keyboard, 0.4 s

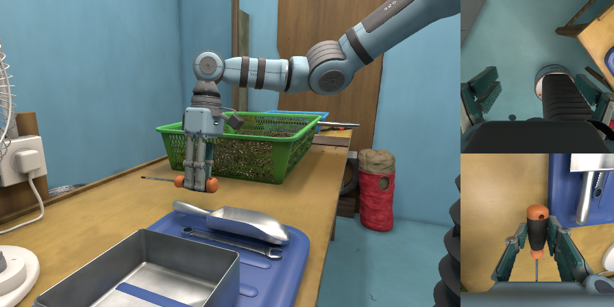R -64 200 577, -9 98 -17, -43 -19 -88, 33. L 63 69 -113, 0 100 0, -36 0 93, 120. Camera 269, 0 24 97, 100 1 0

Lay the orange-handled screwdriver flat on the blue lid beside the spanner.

R> d2 r13 s4 x33
